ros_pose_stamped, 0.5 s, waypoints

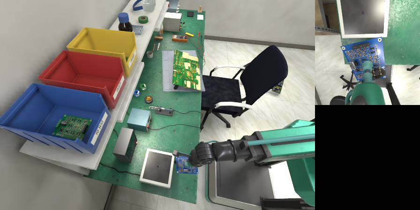R 590 151 167, 19 6 -98, 21 -98 -2, 0. Camera 693 328 927, 13 -55 -83, -98 -20 -1
pose: {position: {x: 0.5895, y: 0.1508, z: 0.1666}, orientation: {x: -0.989, y: -0.103, z: -0.100, w: 0.018}}
gripper: {position: 0.0000}

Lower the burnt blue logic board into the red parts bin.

pose: {position: {x: 0.6741, y: 0.1105, z: 0.3337}, orientation: {x: -0.921, y: -0.065, z: -0.381, w: 0.039}}
